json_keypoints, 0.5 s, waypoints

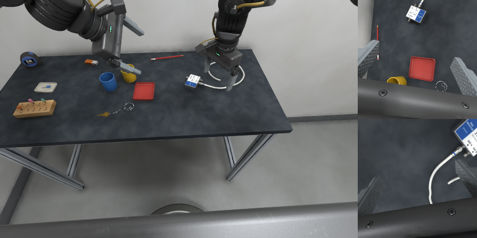R 588 -173 919, -1 0 -100, 86 52 -1, 110. L 567 90 1050, 35 -55 -75, -87 11 -49, 110. Camera 122 -4 1343, 57 -3 -82, -6 -100 0
{"right": {"points": [588.5, -173.0, 1038.7, 531.9, -206.6, 919.2, 643.2, -139.4, 918.3]}, "left": {"points": [523.9, 156.3, 1140.2, 510.3, 97.3, 1017.9, 622.8, 82.8, 1081.5]}}

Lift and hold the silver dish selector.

{"right": {"points": [628.5, -141.0, 1027.5, 618.6, -205.6, 907.7, 638.9, -77.2, 907.4]}, "left": {"points": [524.0, 156.4, 1140.1, 510.4, 97.3, 1017.8, 622.8, 82.8, 1081.4]}}
